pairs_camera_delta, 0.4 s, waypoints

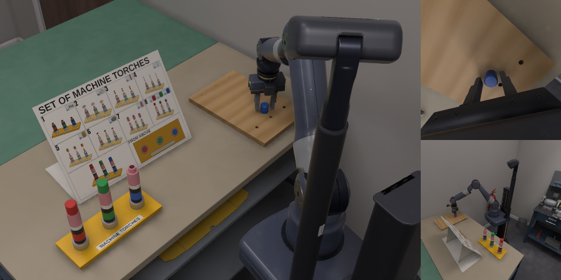R 181 -114 1763, 0 73 68, 99 -11 12, 41. Base. Camera 1147, 0 -74 -67

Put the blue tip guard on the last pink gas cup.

position x=+1 y=+1 z=+1 grip=-40 | base forward=+0 left=+0 turn_left=+0.0
